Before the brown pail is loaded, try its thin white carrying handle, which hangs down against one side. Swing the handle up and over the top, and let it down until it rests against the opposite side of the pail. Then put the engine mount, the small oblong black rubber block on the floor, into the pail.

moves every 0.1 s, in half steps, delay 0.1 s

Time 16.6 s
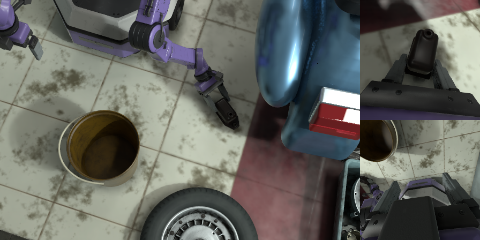C571 R394794401500600500405500531094e349741472 L546919407550564441423500436055e480812423

hold
hold
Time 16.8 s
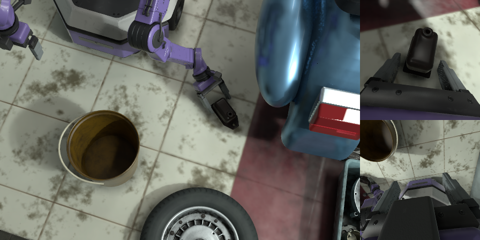C571 R394794401500600500405500531094e349741472 L545919407549564441423500436080e479812423

L500500500503500501500
L503498497506500504500
L506498494511500509500
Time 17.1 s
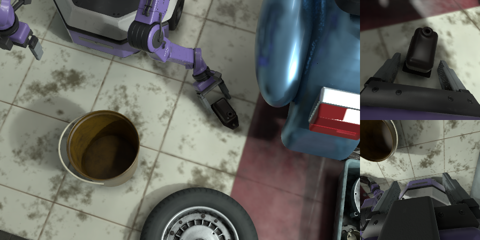C571 R394794401500600500405500531094e349741472 L545920407549564441423500436080e479812423

L507496489520500516500
L509498489527500522500
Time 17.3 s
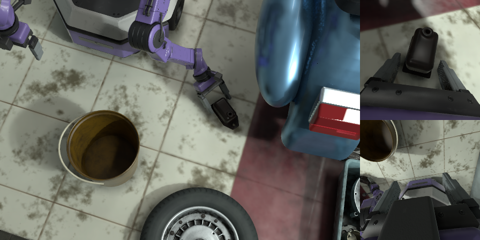C571 R394794401500600500405500531094e349741472 L545919407548566443423500436080e480810422

L509498489533500529500
L509498490538500531500e589422459
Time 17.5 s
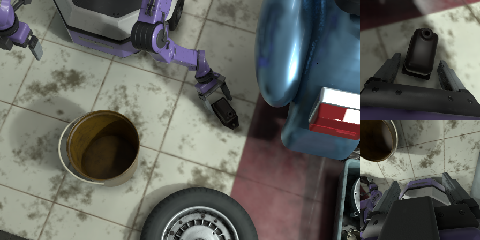C571 R394794401500600500405500531094e349741472 L546919406544573447423500436080e483806420

L509500489538500531500e610416464
L509500490538500531500e624418474
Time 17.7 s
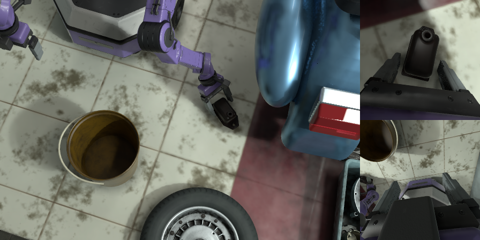C571 R394794401500600500405500531094e349741472 L547919405538581455423500436080e489801416

L509500489538500531500
L509500489536500530500
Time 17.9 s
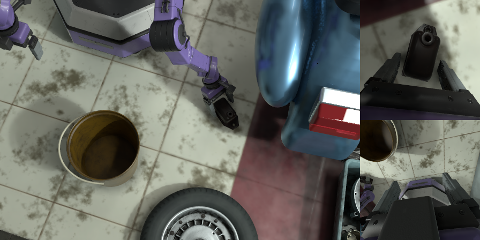C571 R394794401500600500405500531094e349741472 L547919404531588464423500436080e498794414

L509500489530500526500
L507500491524500519500
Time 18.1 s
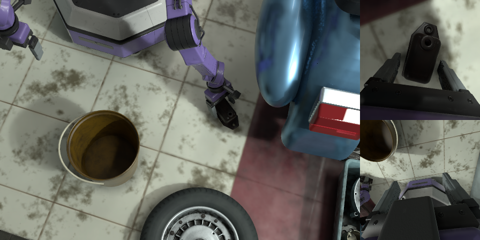C571 R394794401500600500405500531094e349742472 L548919404523594473424500436080e508789414

L506500492
hold
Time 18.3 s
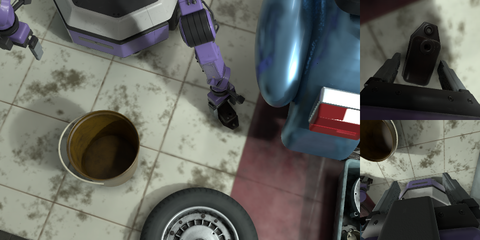C571 R394794401500600500405500531094e349742472 L549920403517596480424500436080e518785415

hold
L500498500501500502460
